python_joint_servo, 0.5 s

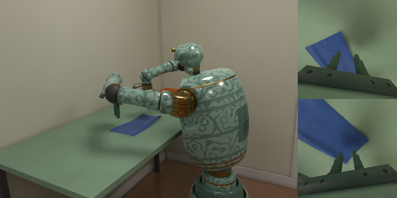R joints 127 30 -109 101 137 -96 44, 516 -124 78, -1 -1 -100, 78 -62 0, 29. L joints 114 22 -94 79 135 -112 -35, 589 108 81, -1 0 -100, 79 -62 0, 42. Torso joints 204. Base. Camera -395 1278 548, 53 -82 -24, -85 -53 -5
right.servo_j([2.219, 0.517, -1.903, 1.764, 2.391, -1.673, 0.769])
right.gripper.move(0.029)
left.servo_j([1.990, 0.386, -1.638, 1.374, 2.362, -1.949, -0.619])
left.gripper.move(0.042)
torso.move(0.204)
base.move(0.000, 0.000, 0.000)

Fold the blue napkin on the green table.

right.servo_j([2.107, 0.530, -1.822, 1.642, 2.347, -1.761, 0.363])
right.gripper.move(0.032)
left.servo_j([2.013, 0.459, -1.713, 1.432, 2.348, -1.873, -0.330])
left.gripper.move(0.039)
